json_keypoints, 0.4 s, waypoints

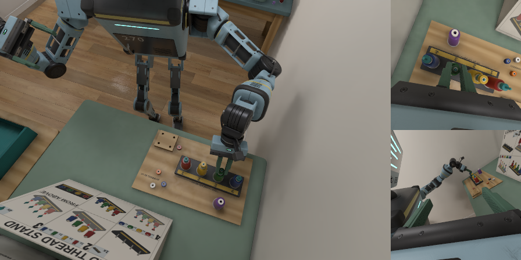R 381 -245 315, 26 96 -11, 89 -28 -36, 110. L 651 369 113, 50 -5 -87, -11 -99 0, 19. Base. Camera 860 259 778, -47 1 -88, -9 99 6
{"right": {"points": [349.6, -360.1, 327.6, 323.1, -226.7, 338.4, 438.6, -263.3, 291.2]}, "left": {"points": [591.2, 375.6, 216.9, 649.0, 349.8, 113.1, 653.1, 388.5, 113.0]}, "base": [0.0, 0.0, 0.000]}

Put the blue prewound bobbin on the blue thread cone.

{"right": {"points": [349.6, -360.1, 327.5, 323.1, -226.6, 338.4, 438.6, -263.2, 291.2]}, "left": {"points": [591.3, 375.7, 221.7, 648.1, 342.4, 117.9, 653.8, 396.1, 117.8]}, "base": [0.0, 0.1, 0.000]}
